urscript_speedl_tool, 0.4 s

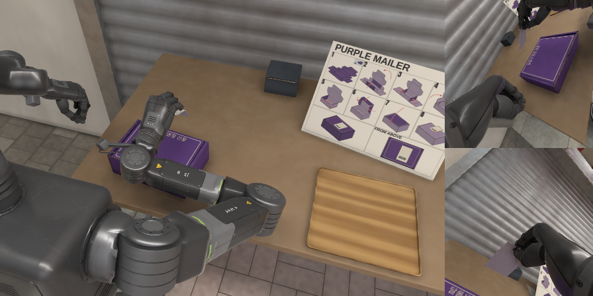R -147 654 757, 25 50 83, 15 -87 48, 0, tips 15 44 122, 21 53 125, 2 53 125, -12 45 119, -28 50 109. L -398 704 758, 0 100 0, -84 1 -54, 0, tips 14 -42 124, 22 -51 126, 4 -49 125, -13 -51 122, -28 -53 109. Base. Camera 1651, 0 74 68, 100 -1 0

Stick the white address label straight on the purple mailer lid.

speedl(in_tool([0.002, 0.000, -0.002, 0.00, 0.00, 0.00]), a=5) # right
rq_move(254) # right
set_thumb([0.000, 0.000, 0.000]) # right
set_index([0.000, 0.000, 0.000]) # right
set_middle([0.000, 0.000, 0.000]) # right
set_ring([0.000, 0.000, 0.000]) # right
set_little([0.000, 0.000, 0.000]) # right
speedl(in_tool([0.000, 0.003, 0.000, 0.00, 0.00, 0.00]), a=5) # left
rq_move(255) # left
set_thumb([0.000, 0.000, 0.000]) # left
set_index([0.000, 0.000, 0.000]) # left
set_middle([0.000, 0.000, 0.000]) # left
set_ring([0.000, 0.000, 0.000]) # left
set_little([0.000, 0.000, 0.000]) # left
set_base([-0.057, 0.087, -0.294])
